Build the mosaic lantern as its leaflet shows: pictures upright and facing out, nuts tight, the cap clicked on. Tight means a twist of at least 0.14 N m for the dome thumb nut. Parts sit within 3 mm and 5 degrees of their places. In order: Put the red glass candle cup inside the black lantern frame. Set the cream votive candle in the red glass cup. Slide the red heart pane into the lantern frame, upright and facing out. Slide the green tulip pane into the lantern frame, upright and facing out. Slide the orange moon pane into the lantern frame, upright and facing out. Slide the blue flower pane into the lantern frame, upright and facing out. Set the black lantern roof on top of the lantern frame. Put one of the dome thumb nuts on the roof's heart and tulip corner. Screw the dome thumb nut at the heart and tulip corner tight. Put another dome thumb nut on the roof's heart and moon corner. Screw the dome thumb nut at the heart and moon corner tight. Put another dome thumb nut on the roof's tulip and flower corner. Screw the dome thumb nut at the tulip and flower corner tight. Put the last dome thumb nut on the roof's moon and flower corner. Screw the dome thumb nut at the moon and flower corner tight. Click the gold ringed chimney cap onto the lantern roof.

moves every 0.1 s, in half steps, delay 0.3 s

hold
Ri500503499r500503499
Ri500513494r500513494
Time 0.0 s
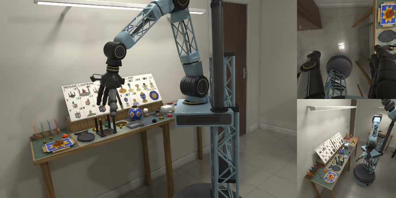C512 R447558488476597504459486590153t500408676i530590678m500590678r470590678e546429539

Ri500521490r500521490
Ri500528482r500528482
Ri500521485r500521485
Ri500512490r500512490
hold
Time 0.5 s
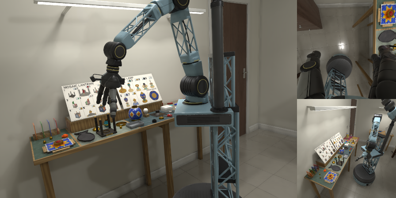C512 R447558488476597504459486590153t500408676i530606671m500590678r470606671e546429539

Ri500508494r500508494
Ri500507494r500507494
R495500517498502502500t500504500m500497500
R485498543497508509500t500507500m500493500
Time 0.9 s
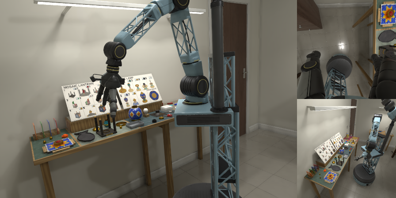C512 R447559488476597504459486590153t500407676i530618663m500590678r470618663e546429539

R476498565496512513500t500510500m500490500
R473496573494512513500t500511500m500489500
R471498586492514515500t500510499m500489499
R470498602493518519500t500508499m500489499
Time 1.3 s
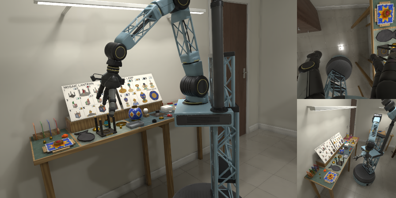C512 R445558494472596504463486592150t500412676i530624657m500585679r470624657e548429540

R470498614493520519500t500507499m500490499
R470500618493520519500t500506500m500490500
R473500620491522518500t500507500m500489500
R477500621491522518500t500508500m500488500
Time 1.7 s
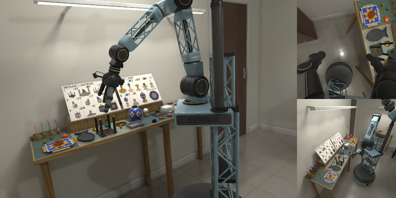C512 R438558514461592502476487596124t500424676i530625657m500571678r470625657e553427546

R481500623492522515500t500509500m500488500
R487502620494522515500t500509500m500488500
R493504621494524513500t500509500m500488500
R497504622494524511500t500509500m500488500
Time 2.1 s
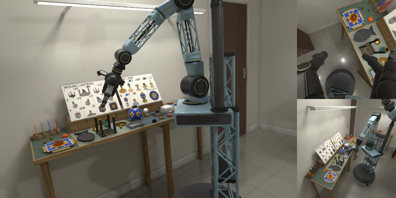C512 R432558540450587503493492599104t500431676i530625657m500558678r470625657e557427552

R503504623495524509500t500509500m500488500
R509506622497524507500t500509500m500488500
R517506621497526507500t500509500m500488500
R523508620497526505500t500510500m500488500
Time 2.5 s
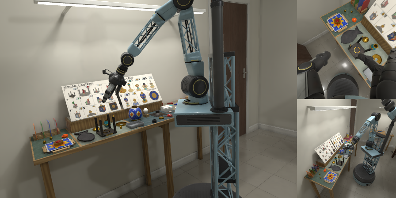C512 R431559565444582507510498599081t500440676i530625657m500544678r470625657e558427555

R529510621498526502500t500511500m500488500
R535512618500528502500t500512500m500489500
R541512617500528502500t500512500m500489500
R547514614498528500500t500512500m500495500
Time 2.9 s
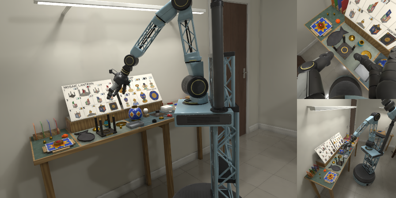C512 R435560591443581516529502596057t500450676i530625657m500530678r470625657e558427557

R552516611498528500500t500512500m500495500
R555516607498528500500t500513500m500496500
R561514602498528502500t500513500m500497500
R562514597498528502500t500513500
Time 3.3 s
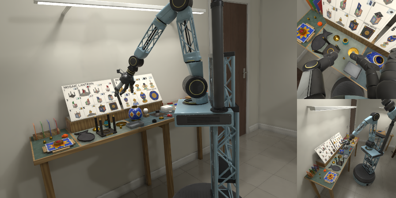C512 R445562615446580526548504588034t500463676i530625657m500520678r470625657e558427559

R565516593496528501500t500504499i500499500m500493498r500499500
R573516592496528501500t500501500i500500499m500499500r500500499
R582518592496528501500t500502500i500501499r500501499e490502512
R587518587496530503500t500505499i500501500m500496499r500501500e487502510
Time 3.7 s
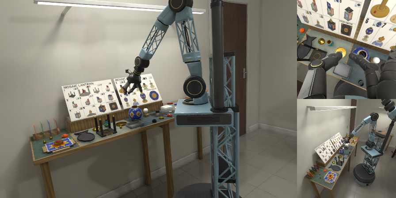C512 R458565636452580535565506576017t500477676i530625657m500517678r470625657e557427562

R600520593496534503500t500512496i500496503m500485494r500496503
R620522606496540503500t500502500i500499501m500502501r500499501
R628522605496542503500t500500501i500501499m500506502r500501499
R611518586494536501500i500503497r500503497
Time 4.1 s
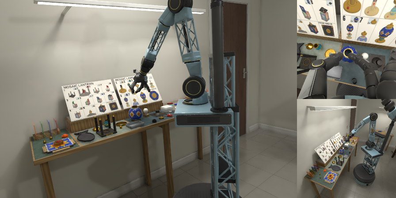C512 R471567650457581540576509564010t500480676i530626656m500513677r470626656e557427564

R593518574494532501500i500505496r500505496
R589518575494530501500
R592518579492530501500
R590518579488532502500
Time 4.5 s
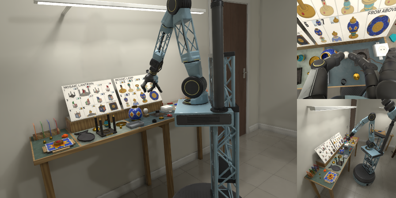C512 R496571671468582547591513540010t500482676i530621660m500515678r470621660e555428568

R586518580486532502500
R584520580484532501500
R582520580482530501500
R573520579480530499500e437538575
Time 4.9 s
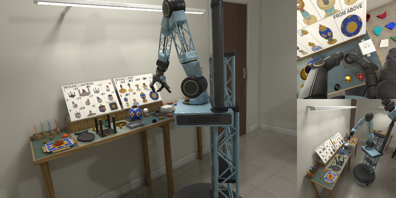C512 R516575687477586546597517517011t500482676i530623658m500516678r470623658e548430576

R569520580480530499500
R563522579478530500500e453550588
R551524579476528500500e473552597
R542528584475528498500e490554605
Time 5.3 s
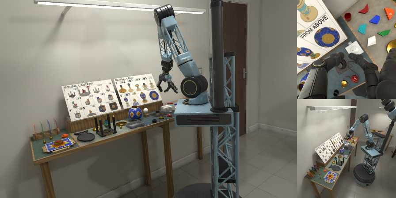C512 R533579704486592537598518492011t500482676i530623658m500516678r470623658e534437591

R531534592475528498500e502562611
R515540597475528498500e512570615
R496544600476526500500e519578617
R481546596478524501500e524582610
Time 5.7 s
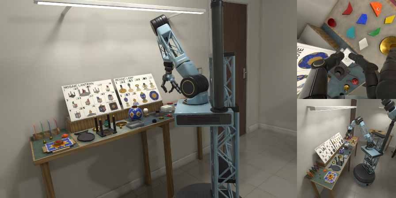C512 R544585722493597522594514468012t500482676i530623658m500516678r470623658e528448612

R472542581484520501500e518578590
R470536566488514502500e505572568
R469528549492510501500e496562551
R472524541494508501500e494552539
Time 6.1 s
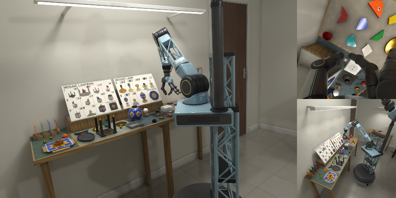C512 R543595742496600504586505449012t500482676i530623658m500516678r470623658e531465637

R477518534494506503500e495544533
R480516527496504503500e496538527
R486510516
hold
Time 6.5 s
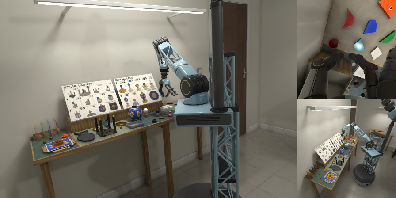C512 R537601753496600497581502442012t500482676i530623658m500516678r470623658e531480649

hold
hold
R494514503500502500500
R491528508498502498500
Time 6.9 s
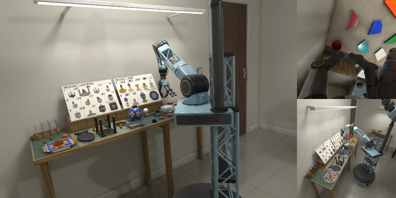C512 R534603756495600496581501441012t500482676i530623658m500516678r470623658e530485653

R487538510497500496500
R485542510497498496500
R485538508499500496500
R489530508499500496500
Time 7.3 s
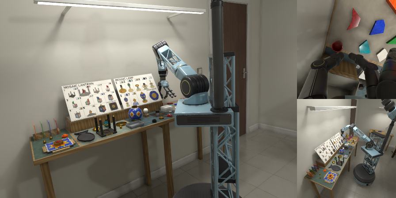C512 R533606757496600495580500440012t500482676i530623658m500516678r470623658e529487654

R495516505
hold
hold
hold
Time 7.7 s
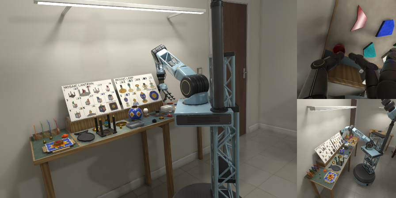C512 R531614759499600494581497441012t500482676i530623658m500516678r470623658e527495658

R494514501
R492528503
R494534503
R498530500
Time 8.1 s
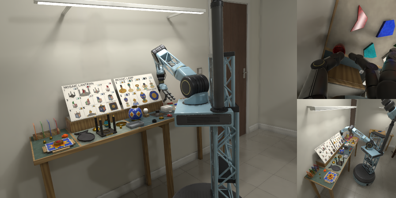C512 R531614759499600494581497441012t500482676i530623658m500516678r470623658e526495658

R500518498
hold
hold
Rt500502500i500501499m500498500r500501499
